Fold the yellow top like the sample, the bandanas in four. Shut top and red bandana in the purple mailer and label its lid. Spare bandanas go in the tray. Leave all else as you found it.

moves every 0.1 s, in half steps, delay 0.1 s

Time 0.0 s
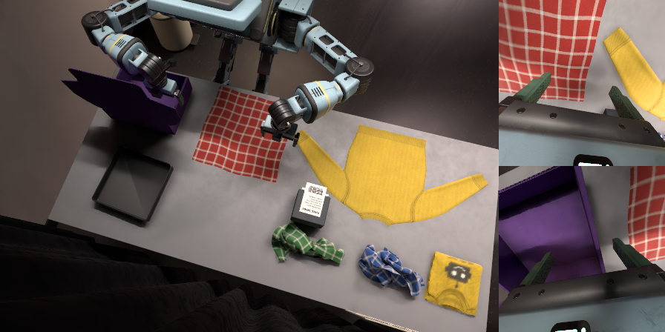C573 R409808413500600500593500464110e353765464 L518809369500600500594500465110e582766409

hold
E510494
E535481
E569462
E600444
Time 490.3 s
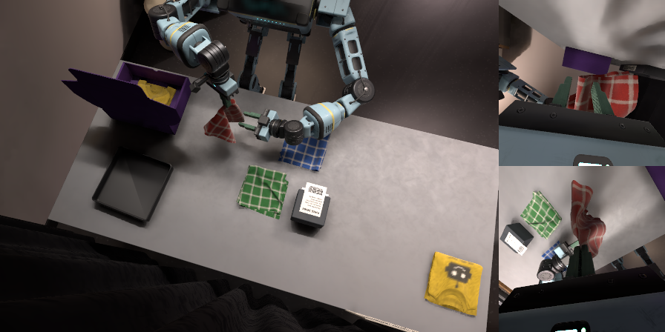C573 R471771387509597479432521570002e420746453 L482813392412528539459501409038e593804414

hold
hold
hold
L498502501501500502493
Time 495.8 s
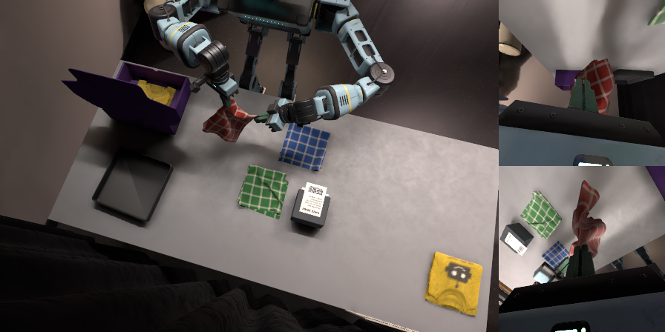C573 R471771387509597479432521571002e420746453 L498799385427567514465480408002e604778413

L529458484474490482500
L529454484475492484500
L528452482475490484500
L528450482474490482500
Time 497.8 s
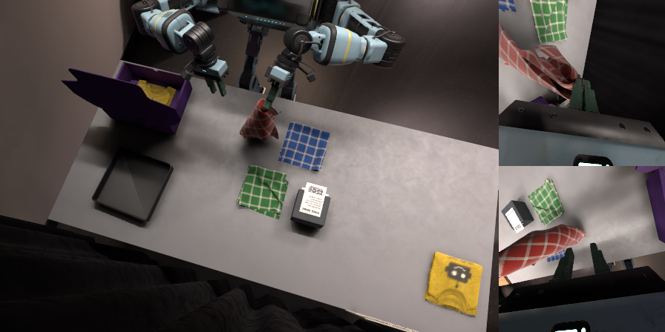C573 R464766397517594470414530542031e404748461 L505750372458559431476419447002e600744420

R487498527486472502500 L489480499485498504500
R491502521483476505500 L491480498488500503500e492508494
R495506518479478508500 L491482498490500503500e492510492
R495512518478480510500 L493484498493500504500e492506494
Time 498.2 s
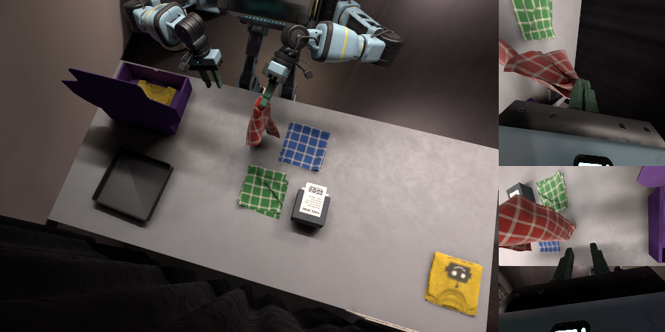C573 R461766402522590463407531520031e396751466 L503745372457549424478413456002e599743419

R495516518476480511500 L493482498495500504500
R495520518478480510500 L495484497494500502500
R496524516478480510500 L494484500492500502500
R496528516478480510500e471518529 L494484500492502502500
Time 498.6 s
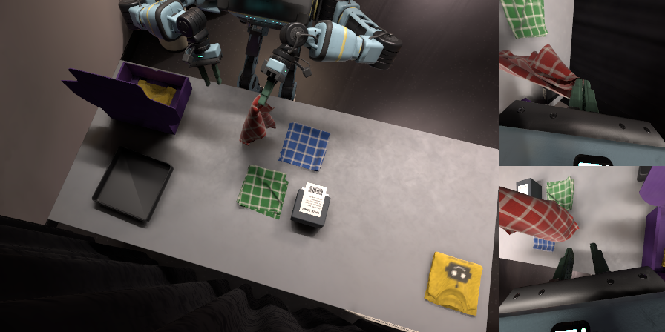C573 R460769406522585451403525501031e389755472 L502742371456545422480411460002e597744418

R496532516476480511500 L494486500494502502500
R498536515475480509500 L496488499495500504500
R499542513477480508500 L496488499495500504500
R499542511478480510500 L496490499494500502500
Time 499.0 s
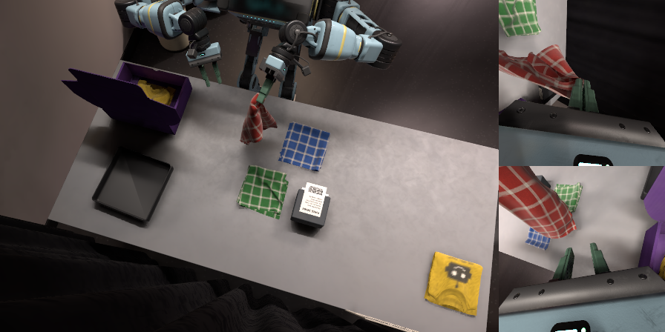C573 R459776409523577440403516483031e383760478 L500739371455540420482409464002e597743419

R499542511478482510500 L496492499492500502500
R501540510481484507500 L496494501
R502534508485486506500 L500496500496500501500
R502526506489490505500 L500498500496500501500
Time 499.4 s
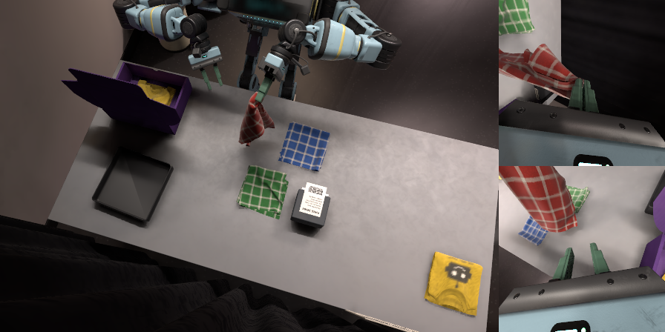C573 R459785412527568432405505468031e378768483 L500737371454536419483407468002e597743418

R501518504492492502500 L500500500
R501510502496496501500
hold
hold
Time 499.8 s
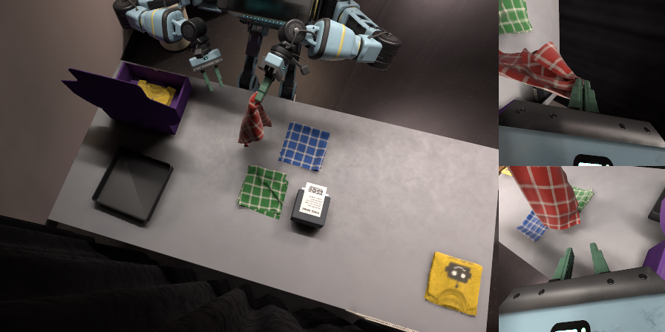C573 R459789412529565429407501462031e376771486 L499737371454535418483406470002e597743418

R499500498500500500500
hold
R500500500
hold
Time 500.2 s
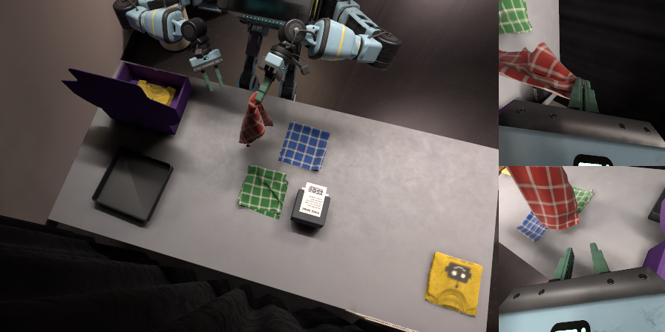C573 R459789412529564429407500462031e376771486 L500737371454535418483406470002e597743418

hold
hold
hold
hold
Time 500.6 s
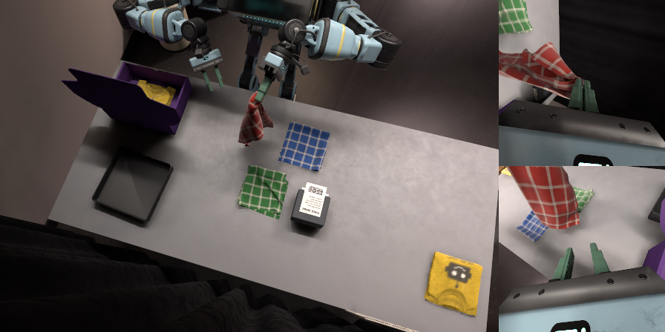C573 R459789412529564429407500462031e376771486 L500737371454535418483406470002e597743418

hold
hold
hold
hold
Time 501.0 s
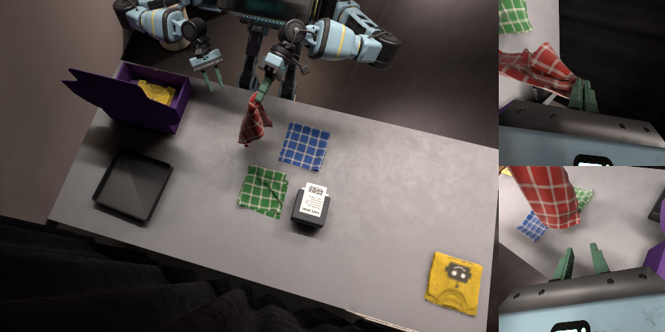C573 R459789412529564429407500462031e376771486 L499737371454535418483406470002e597743418

hold
hold
hold
hold
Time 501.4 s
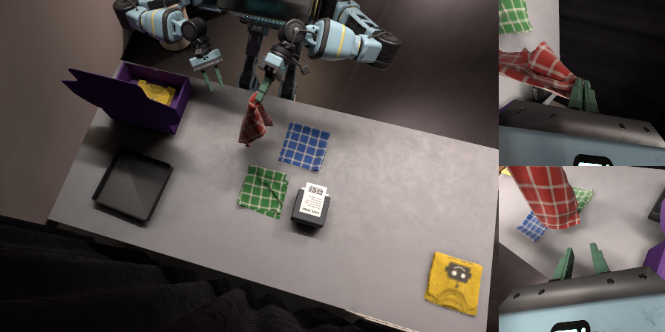C573 R459789412529564429407500462031e376771486 L499737371454535418483406470002e597743418

hold
hold
hold
hold
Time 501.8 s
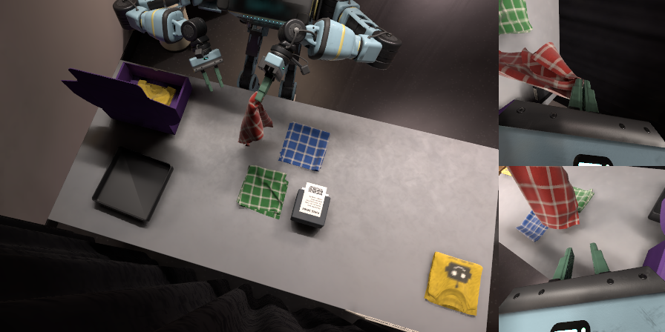C573 R459789412529564429407500462031e376771486 L499737371454535418483406470002e597743418

hold
hold
hold
hold
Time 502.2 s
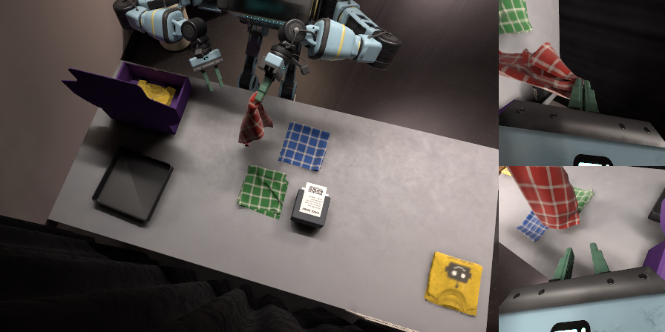C573 R459789412529564429407500462031e376771486 L500737371454535418483406470002e597743418

hold
hold
hold
hold
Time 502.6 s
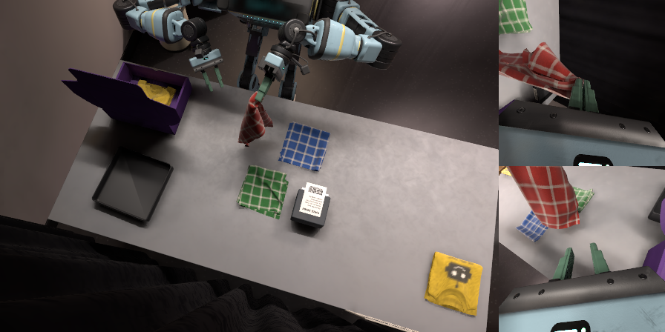C573 R459789412529564429407500462031e376771486 L500737371454535418483406470002e597743418

hold
hold
hold
hold
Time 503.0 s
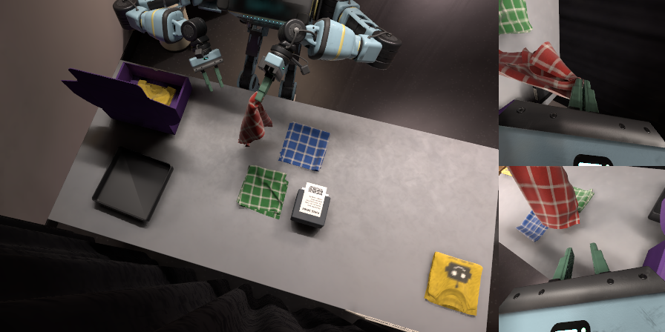C573 R459789412529564429407500462031e376771486 L500737371454535418483406470002e597743418

hold
hold
hold
L498500499499500498500
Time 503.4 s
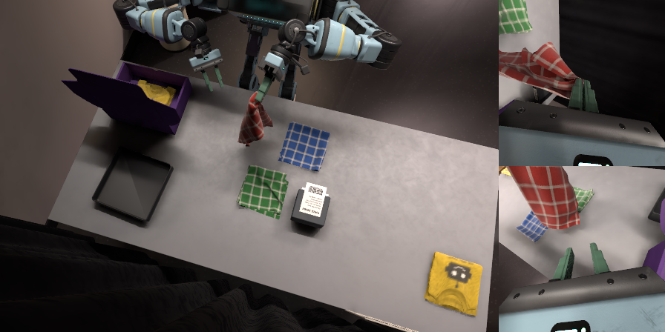C573 R459789412529564429407500462031e376771486 L500737371454535418483406470002e597743418

L494498500498498494500
L488498501497494490500
L484500500496492487500
L482500501495490483500e456484498
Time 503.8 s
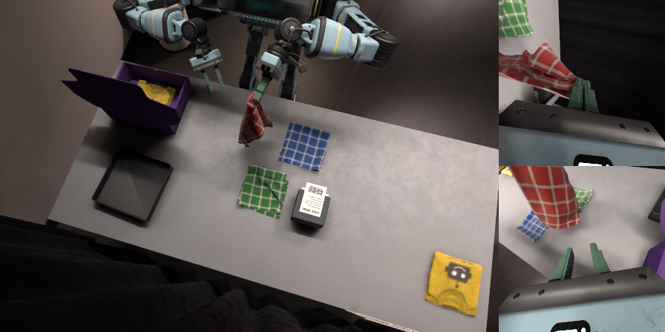C573 R459789412529565429407500462031e376771486 L498737371458536417479407470002e594742418

L480498501495488481500e446488494
L478498502496488478500e443486497
L478498502496488478500e441488498
L480498501496488478500e441496496
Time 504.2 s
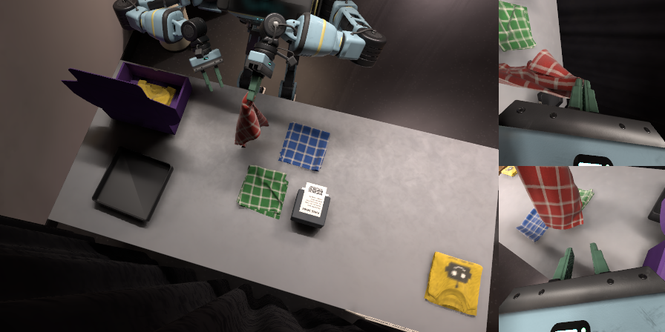C573 R459789412529565429407500462031e376771486 L493736371471539412467410471002e583738418

L479498500496488478500
L477500500494488479500
L478498502494488479500
L478500502497488480500
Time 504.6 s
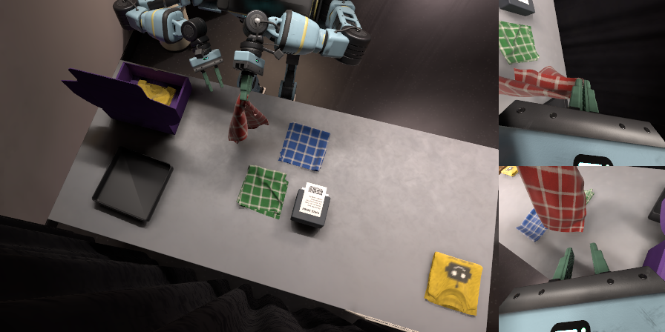C573 R459789412529565429407500462031e376771486 L489736371486539409456415470002e571736418

L480498501497488480500
L482500501495490483500
L484500500496492485500
L488498501497494488500
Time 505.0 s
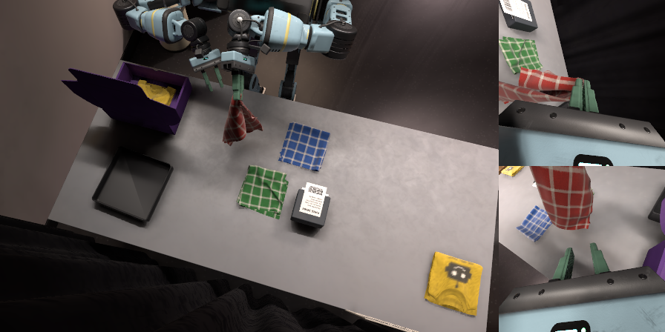C573 R459789412529565429407500462031e376771486 L484736372499538408447421468002e560733421

L492498500499496490500
hold
L498500501
hold
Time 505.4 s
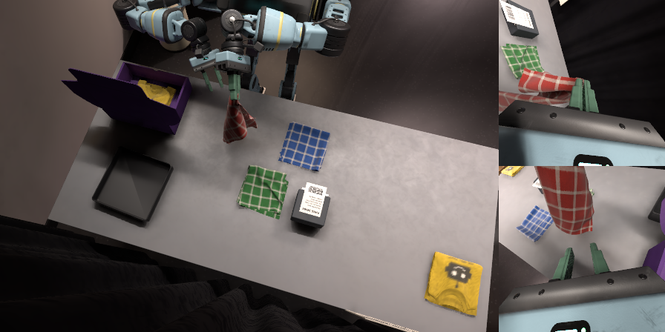C573 R459789412529564429407500462031e376771486 L483735372503537407444424467002e556732423

hold
hold
hold
hold
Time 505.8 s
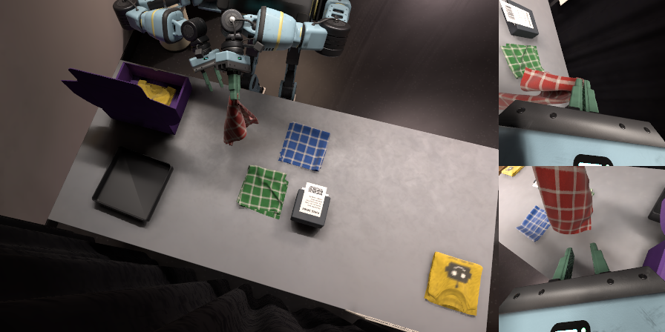C573 R459789412529564429407500462031e376771486 L483735372503537407444424467002e555732423

hold
hold
hold
hold
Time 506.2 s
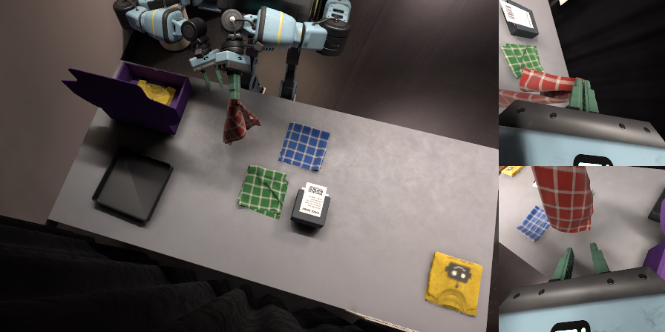C573 R459789412529564429407500462031e376771486 L483735372503537407444424467002e556732423

hold
hold
hold
hold
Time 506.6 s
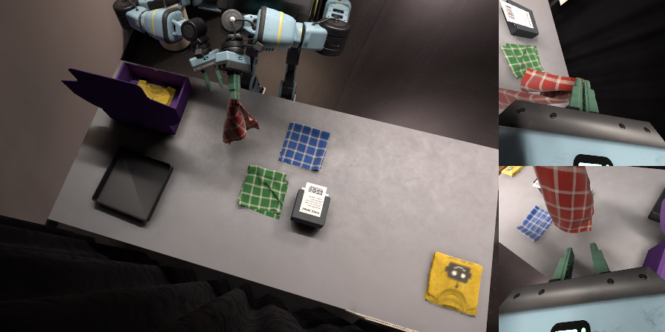C573 R459789412529564429407500462031e376771486 L483735372503537407444424467002e556732423

hold
hold
hold
hold
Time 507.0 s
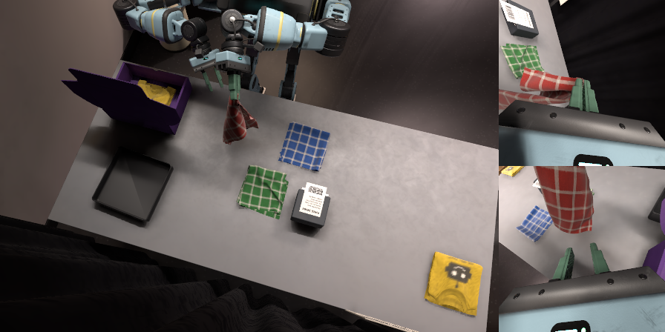C573 R459789412529564429407500462031e376771486 L483735372503537407444424467002e556732423

hold
hold
hold
hold
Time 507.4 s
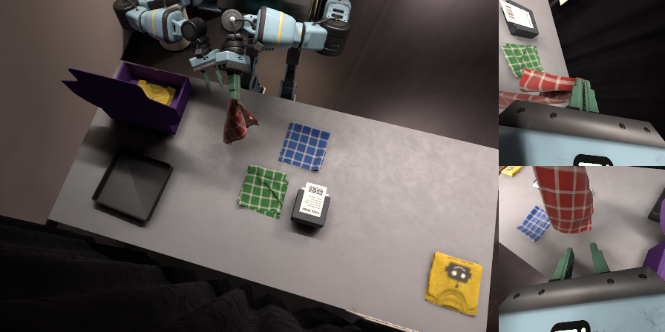C573 R459789412529564429407500462031e376771486 L483735372503537407444424467002e556732423

hold
L500500500499498504500
L500500500500496508500
L500500500502494514500
L500500500501492520500
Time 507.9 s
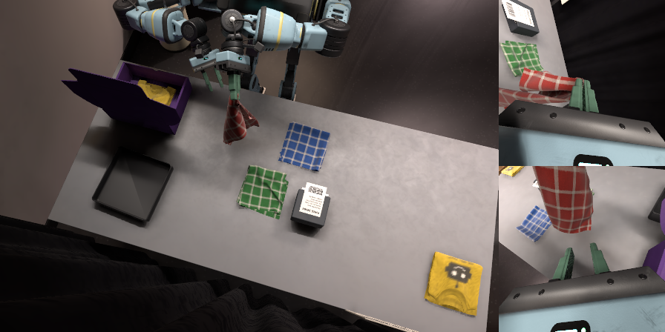C573 R459789412529564429407500462031e376771486 L483735372503538407448422466002e555732423

L499500498501490525500
L499500498501488527500
L500500500502486531500
L500502500502486531500
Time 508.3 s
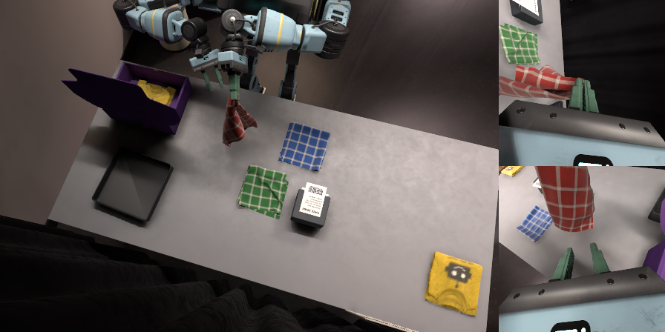C573 R459789412529564429407500462031e376771486 L483735371503539408466414462002e555734422

L500500500502486531500
L500500500500488531500e499504498
L500500500500488531500
L500500500502486531500
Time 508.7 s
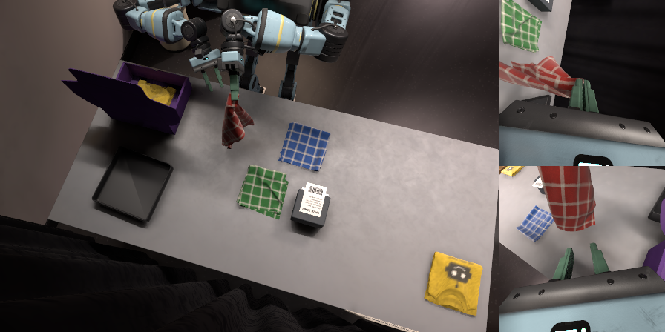C573 R459789412529565429407500462031e376771486 L483736371503541409491409459002e554735421

L500500500503486532500
L499500498503486532500
L500500500502488531500
L500500500502488531500
